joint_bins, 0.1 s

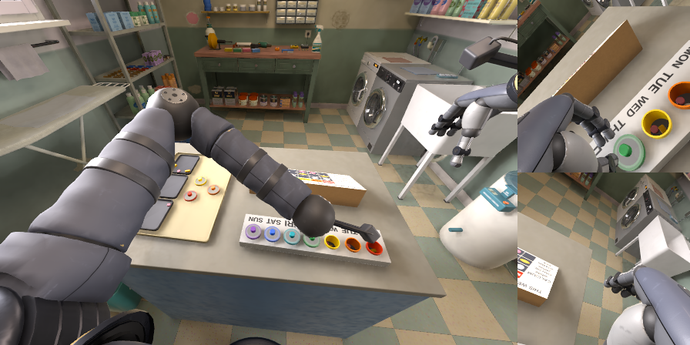R joints 93 45 -57 101 -112 100 -133, 568 -222 339, 0 0 -100, 100 0 0, 96, tips 15 -12 123, 21 106 124, 4 106 125, -13 107 122, -28 104 102. L joints 102 14 -113 120 53 -78 113, 450 -13 83, 0 0 -100, -100 3 0, 15, tips 14 -31 124, 23 -62 126, 6 -60 125, -10 -43 56, -22 -42 51. Torso joints 659. Base. Head 20 42. Camera 129 28 557, 70 25 -67, 34 -94 0

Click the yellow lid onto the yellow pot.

128 128 128 128 128 128 128 255 128 128 128 128 128 128 128 128 128 128 128 128 128 128 128 131 143 125 134 126 133 121 62 128 128 128 128 129 128 128 128 128 128 129 129 128 127 127 128 128 128 128 128 128
